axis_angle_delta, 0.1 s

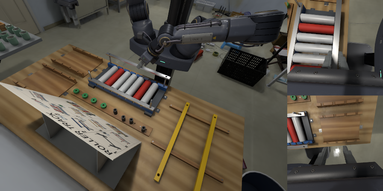R 423 -383 1063, 0 0 -100, 3 -100 0, 45. L 373 2 922, 1 -50 -87, -100 -3 0, 17. Camera 878 279 1372, -57 -27 -77, -50 86 7

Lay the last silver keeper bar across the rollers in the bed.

right position: 0.0 0.0 0.0
left position: 0.0 0.0 -0.9; rotation: -0.94 -0.02 0.34 0.2; gripper: 0.0
